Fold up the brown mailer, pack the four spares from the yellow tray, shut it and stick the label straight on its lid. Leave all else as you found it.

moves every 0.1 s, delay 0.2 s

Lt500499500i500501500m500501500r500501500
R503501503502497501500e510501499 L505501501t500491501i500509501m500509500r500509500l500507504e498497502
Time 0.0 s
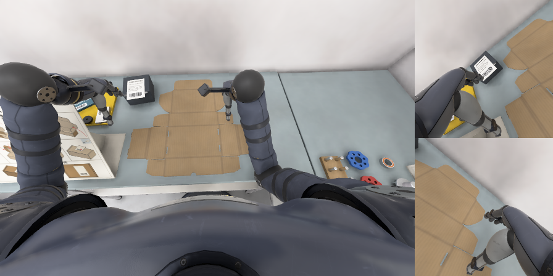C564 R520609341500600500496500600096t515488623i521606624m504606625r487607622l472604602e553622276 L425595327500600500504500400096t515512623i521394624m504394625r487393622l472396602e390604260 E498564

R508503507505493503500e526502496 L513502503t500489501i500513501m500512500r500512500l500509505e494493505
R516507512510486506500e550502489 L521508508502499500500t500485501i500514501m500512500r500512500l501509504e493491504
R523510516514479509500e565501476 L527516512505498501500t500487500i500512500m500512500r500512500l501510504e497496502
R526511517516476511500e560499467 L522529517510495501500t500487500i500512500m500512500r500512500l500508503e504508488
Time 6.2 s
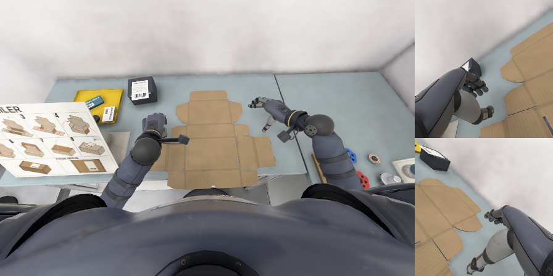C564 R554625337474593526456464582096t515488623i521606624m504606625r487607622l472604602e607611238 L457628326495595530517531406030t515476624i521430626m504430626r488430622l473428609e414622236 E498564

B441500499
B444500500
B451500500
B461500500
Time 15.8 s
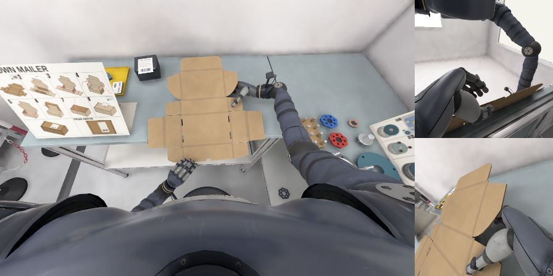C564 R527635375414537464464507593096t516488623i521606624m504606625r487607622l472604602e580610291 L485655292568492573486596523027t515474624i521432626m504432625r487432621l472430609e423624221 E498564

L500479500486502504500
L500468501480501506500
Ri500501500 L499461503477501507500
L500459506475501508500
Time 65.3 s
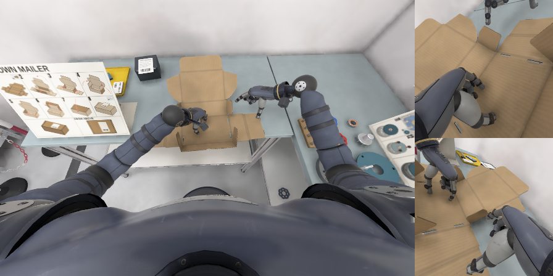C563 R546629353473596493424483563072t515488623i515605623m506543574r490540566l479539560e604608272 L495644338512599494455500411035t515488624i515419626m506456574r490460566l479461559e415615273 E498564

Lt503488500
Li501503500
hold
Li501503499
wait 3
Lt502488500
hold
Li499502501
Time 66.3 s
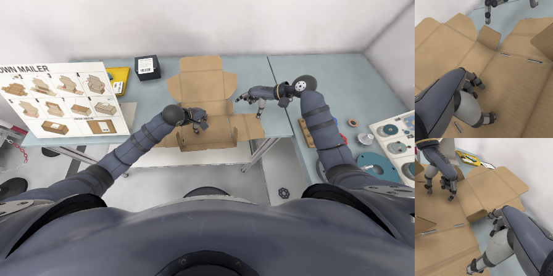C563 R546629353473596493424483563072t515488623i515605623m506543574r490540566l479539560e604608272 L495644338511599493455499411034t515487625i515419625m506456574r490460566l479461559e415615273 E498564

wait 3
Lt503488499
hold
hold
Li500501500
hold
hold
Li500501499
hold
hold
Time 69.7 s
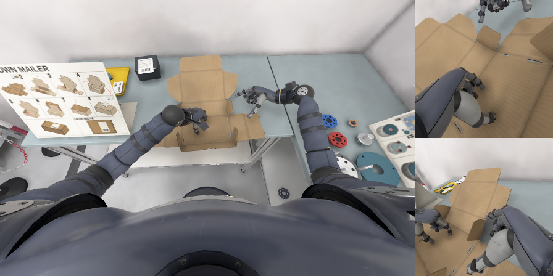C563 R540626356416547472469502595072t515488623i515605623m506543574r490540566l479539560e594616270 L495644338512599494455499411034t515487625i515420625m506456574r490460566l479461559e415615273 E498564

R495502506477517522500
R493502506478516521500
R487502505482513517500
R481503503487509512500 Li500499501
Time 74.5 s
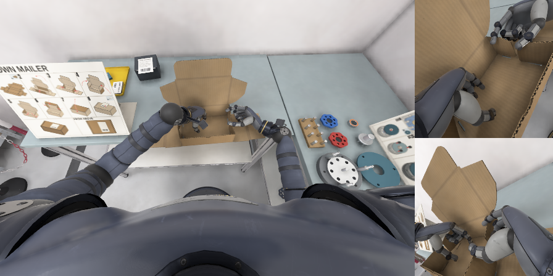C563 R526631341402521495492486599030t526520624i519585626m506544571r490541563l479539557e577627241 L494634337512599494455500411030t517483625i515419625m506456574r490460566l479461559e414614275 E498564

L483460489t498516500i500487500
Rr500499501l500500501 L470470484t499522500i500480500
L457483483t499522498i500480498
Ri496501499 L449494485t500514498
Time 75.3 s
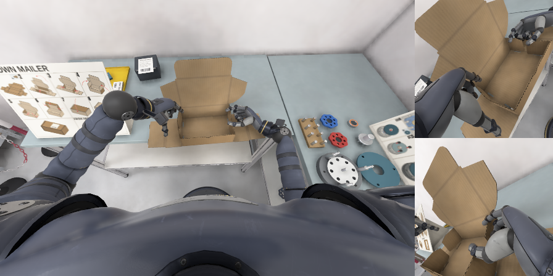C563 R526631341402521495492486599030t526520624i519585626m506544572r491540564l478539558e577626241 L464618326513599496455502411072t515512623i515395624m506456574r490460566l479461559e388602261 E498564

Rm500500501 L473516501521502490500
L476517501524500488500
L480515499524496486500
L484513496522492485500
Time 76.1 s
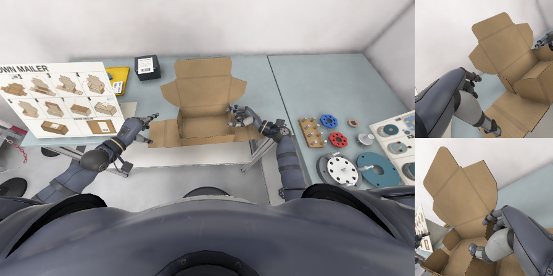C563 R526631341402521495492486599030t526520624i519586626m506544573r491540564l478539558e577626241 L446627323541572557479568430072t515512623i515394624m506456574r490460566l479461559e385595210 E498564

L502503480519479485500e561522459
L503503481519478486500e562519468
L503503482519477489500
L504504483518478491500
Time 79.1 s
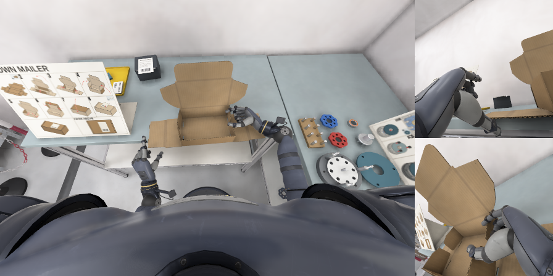C563 R526631340402520493491493599034t528514625i519583626m506544574r491540566l478539559e579626241 L445638309508518598535592480072t515512623i515394624m506456574r490460566l479461559e430613193 E498564

Rt476487498i493503499
Rt484495500i497499500r500500499
Rt487500500i499496499m500500497r500500497l501501498
Rt488499500
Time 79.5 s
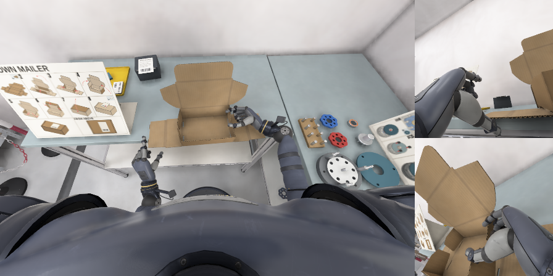C563 R526631340402520493491494599035t528512625i517581626m506544574r491540566l478539559e579626241 L445638309508518598535592480072t515512623i515394624m506456574r490460566l479461559e430613194 E498564

Rt487498500i497502500m500500497r500500497l501500497
R501514499498500499500t487495500i496505500m500500497r500500497l500500498
Rt487493500l500500498
Rt488491500i496505499r499501499
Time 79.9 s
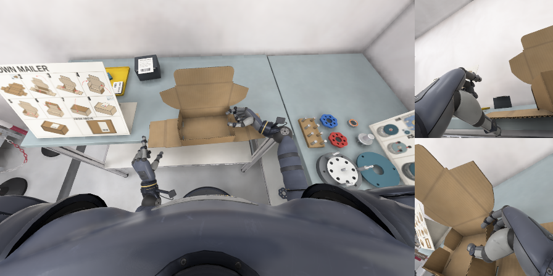C563 R526632340402520493491493599025t527520624i519577626m506544570r491540562l479540556e579626240 L445638309508518598535592480072t515512623i515394624m506456574r490460566l479461559e430613193 E498564

Rt488489501i496506500m500500501r499501501l500500501
hold
Rm500500502r500500502 L500500503
Rl500500501 L500500508
Rm500500502 L500500515
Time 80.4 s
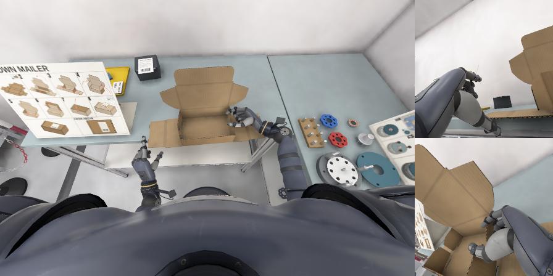C563 R526632340402521493491493599026t527521624i519578626m506544570r490541563l479540556e579626241 L445638310508518598535592480072t515512623i515394624m506456574r490460566l479461559e430613194 E498564

Rt488489500r500500501l500499501 L500500521500499500500
L500499522
Ri496505499 L500496515
Rl501500501 L500490507500501499500
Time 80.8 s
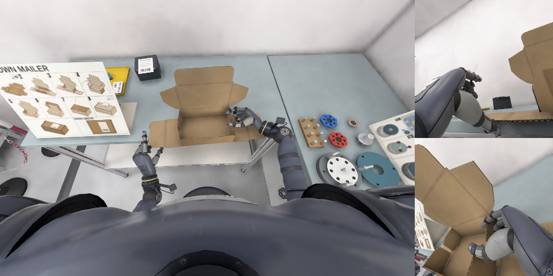C563 R526632340402520493492493599026t527520624i519578626m506544572r490540564l478539558e579626240 L445637318507518598535592481072t515513623i515394624m506456574r490460566l479461559e431616198 E498564

L500481503502502497500
Rr500500501 L503475503503503496500
R500514499 L511473504504503495500t500497501
Rm500500501 L520476504505504495500
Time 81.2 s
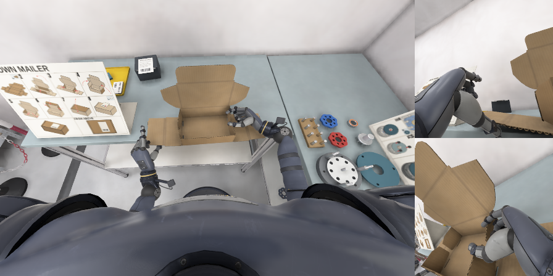C563 R526631340402520493492493599027t527520624i519580626m506544572r490540564l479539558e579626241 L445629318510515598538591482073t514514622i515394624m506456574r490460566l479461559e430616198 E498564

L528486505505504495500t502497501
L528495506505504496500t503497501e502507513
L520500505504503497500t504498501e495506513
L510502503502502498500t504498501e494504509
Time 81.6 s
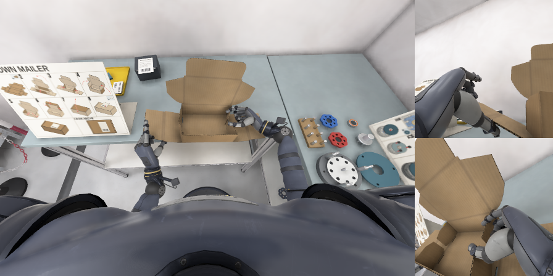C563 R527631340402520494492493599029t527519624i520583625m506544573r490540565l479539559e578626241 L455622319517507598543589486071t513512623i515394624m506456574r490460566l479461559e431617200 E498564

L505502502t504498501r500499500e498502504
Ri497501500 L502500502e500501502
Lt503499500
Lt503500500
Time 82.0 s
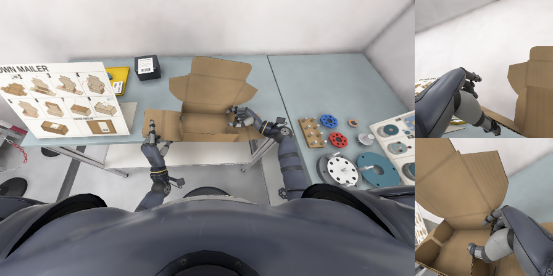C563 R527632340402521493492494599029t528520624i518584625m506544573r490540565l479539559e579626240 L458622319519505598544589487070t515510624i515394624m506456574r490460566l479461559e430618202 E498564

L501500501500500501500
L503499500500499505500t502501500
L506498499500499512500
L510497499501498521500
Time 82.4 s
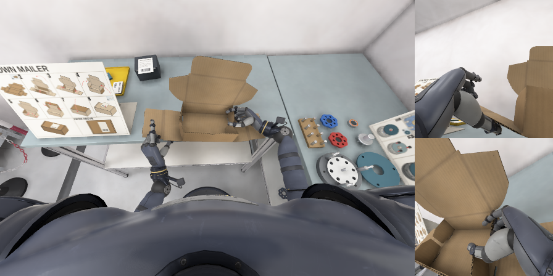C563 R527632340402521493492494599029t528520624i518584626m506544573r490540565l479539559e579626240 L459622319518505598541590488071t516511623i515394624m506456574r490459566l479461559e430618201 E498564

L514496499502498528500t501500500
L516498500503498530500
L516500500504498531500
L516502499504499531500t500499500
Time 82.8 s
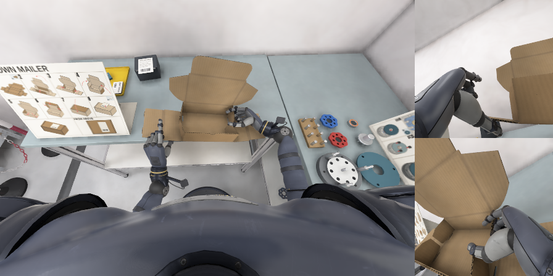C563 R527632340402521493492494599029t528520624i518584626m506544573r490540565l479539559e579626240 L464621318512508599504600491072t516513623i515394624m506456574r490459566l479461559e428617201 E498564

L516503499503501531500
L516505500502501531500
L514507501501501530500t500496501i501502501
L511507501499500525500
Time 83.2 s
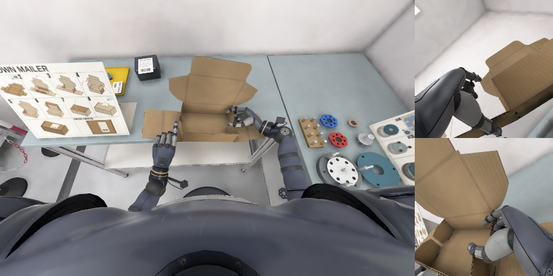C563 R527632340402521493492494599029t528520624i518584626m506543573r490540565l479539559e579626240 L471622318507508599457590496072t516513622i515394624m506456574r490459566l479461559e423616201 E498564

L508506501499500519500t499493502i500504501
L504505501499500512500t499496502
L501504502499500506500t499495502i499504501
L500503501499501504500t500495501
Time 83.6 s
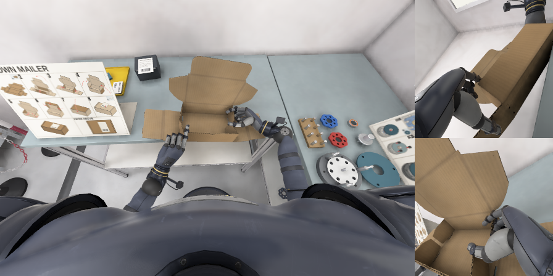C563 R526632340402521493492494599029t528520624i518584626m506544573r490540565l479539559e579626240 L474625318504510599431572495067t515509624i515399625m506456574r490459566l479461559e420615201 E498564

L500503501499501503500t500496501i500504501
L500503502500500502500t500484503i501515503m500500498r500500499l500500499
L500503502t500472504i502526503m500500497r500500497l500500497
L500503502500500501500t500465503i502532502m500500497l501500497
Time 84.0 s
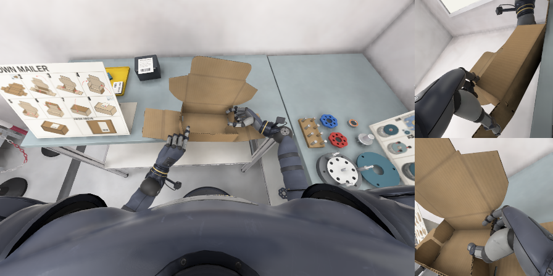C563 R527632340402521493492494599030t528519624i518584626m506544573r490540565l479539559e579626240 L474626317504511599428570496066t515509624i514401625m506456574r490459566l479461559e419614201 E498564

L499504503499500502500m500500497r500500497
L499504503499500503500t498479499i502521499m500500497r500500497l501499497
L499503501t499479495i503522494m500500497
L500503501500500502500t500482494i502515494m500500497r499500497
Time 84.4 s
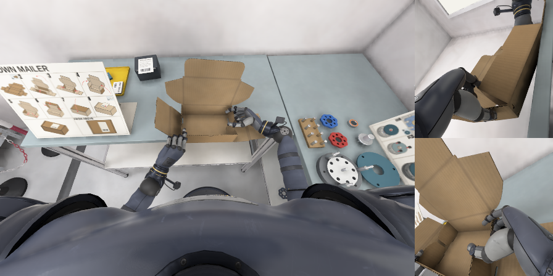C563 R526632340403521493491494599030t528519624i519584626m506543572r490540565l479539559e579626240 L473627318504511599427568495024t515481627i516429627m506456569r491460561l479460555e418614201 E498564

L500503501500500503500t500493498i500505498m500500499r500500499
L499503500500500503500t500507502i499495502m500500501r500500501l500500501
L499503500499500503500t501502501i500504503m500500502
L500503501499501504500t501500500i500504502
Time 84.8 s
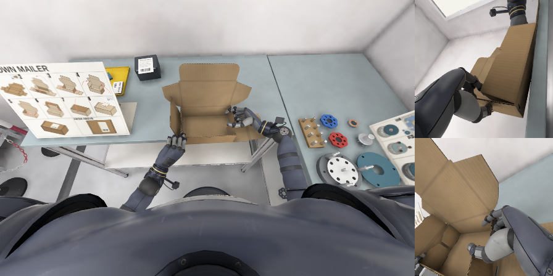C563 R526632340403521492491494599029t528519624i519583626m506543572r490540565l479539559e579626240 L473628318504511599424565496013t514474625i516434625m506456568r491460560l479460554e418614201 E498564

L500503501500501504500t502492498i501512500
L500504501500500504500t501494499i500505500
L500504501499500505500t501491498i501508499
L500504501499500506500t501500501i500498500
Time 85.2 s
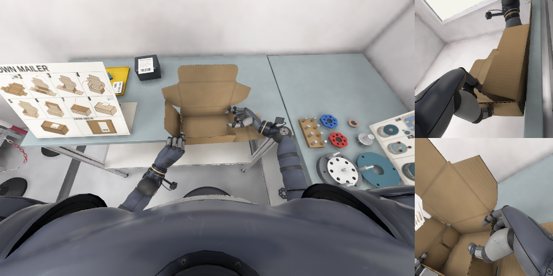C563 R526632340403521492491494599028t528520624i519583626m506543572r490540565l479539559e579626241 L472629317504512599421561496013t515475625i516437628m506456569r491460561l479460555e416614202 E498564

L500504501500500506500t501491498i501506499
L500503501499500507500t500499500i500499500
L501503501499500506500t500503501i500496500
L501503501500501504500t500506502i500494500
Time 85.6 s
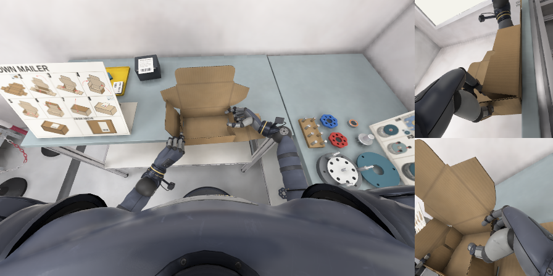C563 R526632340403521492490494599028t528520624i519583626m506543572r490540565l479539559e579626241 L472631317502513599415552495011t516472625i516436628m506456569r491460561l479460555e414613202 E498564

Lt500506501i500495499
L502501502500500501500t500504501i500496499
Lt500502500
Li500498500
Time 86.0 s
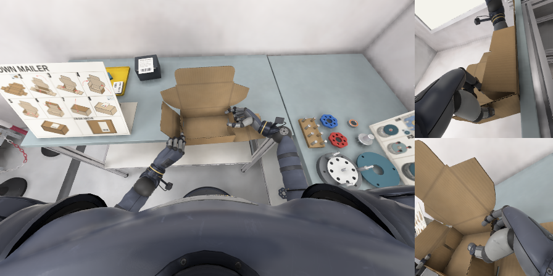C563 R526632340403521492491494599028t528520624i519583626m506543572r490540565l479539559e579626241 L471631317503513599413550496022t515481626i516431627m506456569r491460561l479460555e413612202 E498564

Lt501498500
hold
Li500501500
Lt501497500
Li500502500
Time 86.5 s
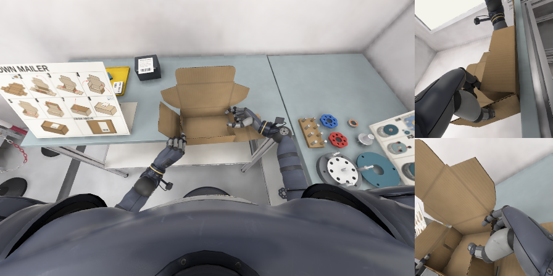C563 R526632340403521492491494599028t528520624i519583626m506543572r490540565l479539559e579626241 L471631317502513599413550496025t514482627i515429627m506456569r491460561l479460555e413612202 E498564

hold
Lt501497500
Lt501496500i500502501
hold
Li501503500
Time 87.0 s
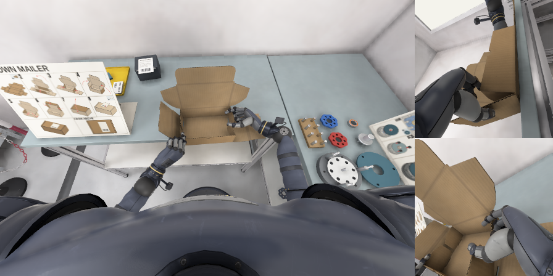C563 R526632340403521492491494599028t528520624i519583626m506543572r490540565l479539559e579626241 L471631317502513599413550496024t515481627i515429627m506456569r491460561l479460555e413612202 E498564

Lt501497500
Li501503499
hold
hold
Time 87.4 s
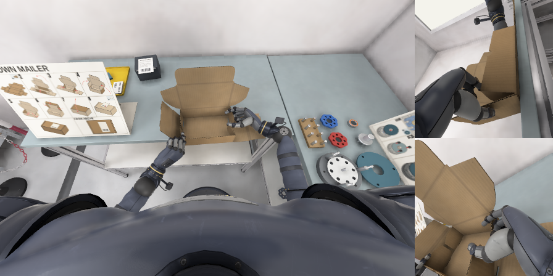C563 R526632340403521492491494599028t528520624i519583626m506543572r490540565l479539559e579626241 L471631317502513599413550496022t515480627i516431628m506456569r491460561l479460555e413612202 E498564

hold
Lt500498500
hold
Lt500499500
hold
Li500501500
hold
Lt500499499
Lt500500499
hold
Lt500499500
Lt500498500
Lt500496500
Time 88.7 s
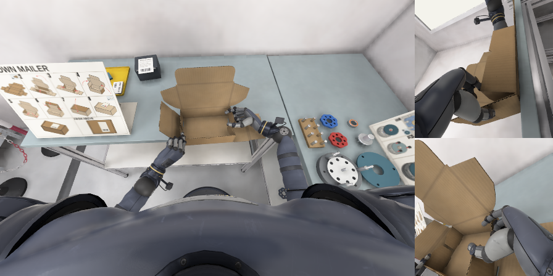C563 R526632340403521492491494599028t528520624i519582626m506543572r490540565l479539559e579626241 L471631317502513599413550496023t515482626i516431628m506456569r491460561l479460555e413612202 E498564

hold
Lt500495500i500501500
Lt500495500
Lt500495500
